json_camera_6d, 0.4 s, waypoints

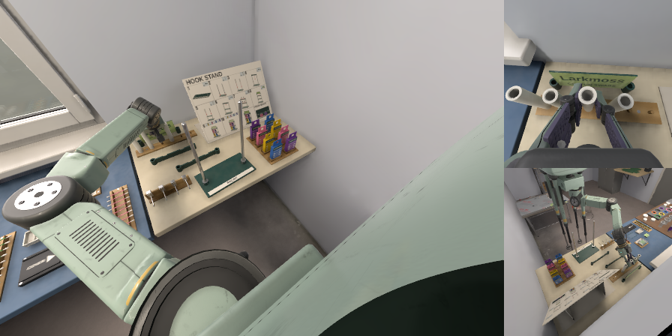R -454 -176 787, -41 5 91, 80 -47 38, 20. Base. Camera 591, 0 -63 -77
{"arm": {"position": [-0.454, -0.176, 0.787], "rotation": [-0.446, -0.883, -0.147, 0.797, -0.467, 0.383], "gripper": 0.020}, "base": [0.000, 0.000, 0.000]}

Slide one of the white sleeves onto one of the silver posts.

{"arm": {"position": [-0.422, -0.228, 0.689], "rotation": [-0.322, -0.939, -0.122, 0.897, -0.344, 0.280], "gripper": 0.016}, "base": [0.000, 0.000, 0.000]}
